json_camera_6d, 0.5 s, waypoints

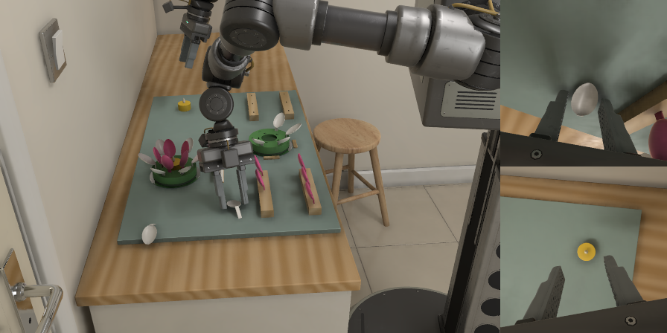R -182 -302 1524, -29 88 38, -38 -47 80, 49. L -35 73 1143, 17 98 13, 94 -20 28, 37. Base. Camera 679, -3 -86 -51
{"right": {"position": [-0.182, -0.302, 1.524], "rotation": [-0.880, -0.088, -0.467, -0.377, -0.470, 0.798], "gripper": 0.049}, "left": {"position": [-0.035, 0.073, 1.143], "rotation": [-0.296, -0.079, 0.952, 0.941, -0.197, 0.276], "gripper": 0.037}, "base": [0.000, 0.000, 0.000]}

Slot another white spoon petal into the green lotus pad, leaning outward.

{"right": {"position": [-0.182, -0.302, 1.524], "rotation": [-0.880, -0.088, -0.467, -0.377, -0.469, 0.799], "gripper": 0.049}, "left": {"position": [-0.036, 0.074, 1.143], "rotation": [-0.299, -0.086, 0.950, 0.941, -0.194, 0.278], "gripper": 0.029}, "base": [0.000, 0.000, 0.000]}
